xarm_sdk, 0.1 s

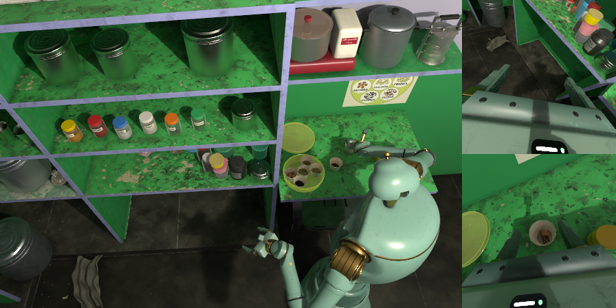R 351 -578 115, 43 -64 -64, -84 -54 -2, 75. L 435 273 173, 82 0 -57, 0 -100 0, 110. Base. Camera 29 773 1800, 40 -41 -82, -77 -64 -6
right.set_servo_cartesian([351.1, -577.8, 115.2, -178.2, -49.9, -58.5])
right.set_gripper_position(576)
left.set_servo_cartesian([435.0, 272.9, 172.8, -179.7, -54.9, -0.3])
left.set_gripper_position(850)
base.move(0.0, 0.0, 0.0)

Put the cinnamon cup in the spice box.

right.set_servo_cartesian([354.5, -583.8, 96.8, -178.2, -49.9, -58.5])
right.set_gripper_position(723)
left.set_servo_cartesian([435.1, 272.9, 172.8, -179.7, -54.9, -0.3])
